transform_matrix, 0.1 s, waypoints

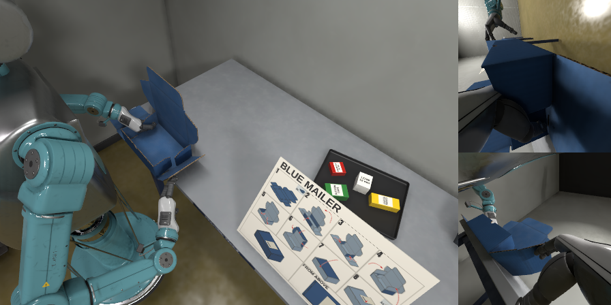R 271 -234 822, 66 53 -54, 34 43 84, 96, tips 15 -12 123, 21 103 125, 4 106 125. L 399 114 802, 79 0 -61, 0 100 0, 0, tips 17 -36 124, 23 -49 125, 4 -49 123. Base. Camera 98 -679 1622, 42 45 -79, 74 -68 1
right matrix: -0.675 0.337 0.657 0.271 0.730 0.433 0.528 -0.234 -0.107 0.836 -0.538 0.822; gripper: 0.096; thumb: 0.015 -0.012 0.123; index: 0.021 0.103 0.125; middle: 0.004 0.106 0.125
left matrix: -0.607 0.005 0.794 0.399 0.001 1.000 -0.005 0.114 -0.794 -0.002 -0.607 0.802; gripper: 0.000; thumb: 0.017 -0.036 0.124; index: 0.023 -0.049 0.125; middle: 0.004 -0.049 0.123
base: 0.000 0.000 0.000

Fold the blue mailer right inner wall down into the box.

right matrix: -0.739 0.277 0.614 0.285 0.656 0.506 0.561 -0.219 -0.155 0.817 -0.556 0.837; index: 0.021 0.107 0.124; middle: 0.004 0.107 0.125
left matrix: -0.586 0.004 0.811 0.402 0.005 1.000 -0.002 0.117 -0.811 0.003 -0.586 0.791; thumb: 0.017 -0.054 0.117; index: 0.020 -0.037 0.119; middle: 0.004 -0.049 0.122
